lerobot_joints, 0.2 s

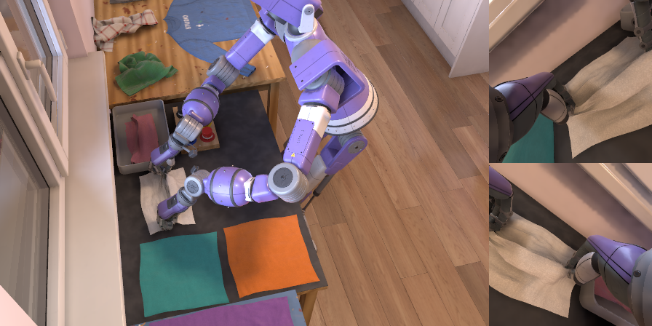R joints 70 -2 -65 70 8 -76 63, 557 95 21, 0 -1 -100, 100 0 0, 0, tips 10 45 122, 21 53 126, 4 67 124, -13 55 122. L joints 73 53 -75 88 39 -44 50, 561 277 -2, -1 0 -100, -100 1 1, 0, tips 17 -49 117, 20 -58 123, 4 -58 123, -13 -59 121. Torso joints 454. Base. Camera 519 1186 1392, -14 -61 -78, -97 23 -1
{"right_j1.pos": 69.6, "right_j2.pos": -1.6, "right_j3.pos": -64.8, "right_j4.pos": 70.1, "right_j5.pos": 7.9, "right_j6.pos": -76.1, "right_j7.pos": 62.5, "right_grip.pos": 0, "right_thumb_x.pos": 9.8, "right_thumb_y.pos": 45.4, "right_thumb_z.pos": 121.7, "right_index_x.pos": 21.5, "right_index_y.pos": 53.4, "right_index_z.pos": 126.3, "right_middle_x.pos": 4.0, "right_middle_y.pos": 67.0, "right_middle_z.pos": 123.9, "right_ring_x.pos": -12.8, "right_ring_y.pos": 55.1, "right_ring_z.pos": 121.7, "left_j1.pos": 73.3, "left_j2.pos": 53.3, "left_j3.pos": -74.9, "left_j4.pos": 87.6, "left_j5.pos": 38.6, "left_j6.pos": -44.2, "left_j7.pos": 50.2, "left_grip.pos": 0, "left_thumb_x.pos": 16.5, "left_thumb_y.pos": -48.9, "left_thumb_z.pos": 117.3, "left_index_x.pos": 19.7, "left_index_y.pos": -57.5, "left_index_z.pos": 123.1, "left_middle_x.pos": 3.6, "left_middle_y.pos": -57.7, "left_middle_z.pos": 122.9, "left_ring_x.pos": -12.5, "left_ring_y.pos": -58.7, "left_ring_z.pos": 121.5, "t1.pos": 454.1, "forward.pos": 0.0, "left.pos": 0.0, "turn_left.pos": 0.0}

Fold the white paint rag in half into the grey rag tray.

{"right_j1.pos": 69.6, "right_j2.pos": -1.7, "right_j3.pos": -64.8, "right_j4.pos": 69.9, "right_j5.pos": 7.9, "right_j6.pos": -76.1, "right_j7.pos": 62.5, "right_grip.pos": 0, "right_thumb_x.pos": 20.3, "right_thumb_y.pos": 80.6, "right_thumb_z.pos": 99.7, "right_index_x.pos": 18.6, "right_index_y.pos": 25.4, "right_index_z.pos": 111.2, "right_middle_x.pos": 4.2, "right_middle_y.pos": 57.5, "right_middle_z.pos": 120.4, "right_ring_x.pos": -12.8, "right_ring_y.pos": 55.8, "right_ring_z.pos": 121.7, "left_j1.pos": 73.3, "left_j2.pos": 53.0, "left_j3.pos": -74.9, "left_j4.pos": 86.8, "left_j5.pos": 38.8, "left_j6.pos": -44.0, "left_j7.pos": 49.9, "left_grip.pos": 0, "left_thumb_x.pos": 20.4, "left_thumb_y.pos": -71.1, "left_thumb_z.pos": 105.7, "left_index_x.pos": 19.9, "left_index_y.pos": -38.3, "left_index_z.pos": 115.0, "left_middle_x.pos": 4.7, "left_middle_y.pos": -48.8, "left_middle_z.pos": 119.8, "left_ring_x.pos": -12.5, "left_ring_y.pos": -56.5, "left_ring_z.pos": 121.5, "t1.pos": 453.9, "forward.pos": 0.0, "left.pos": 0.0, "turn_left.pos": 0.0}
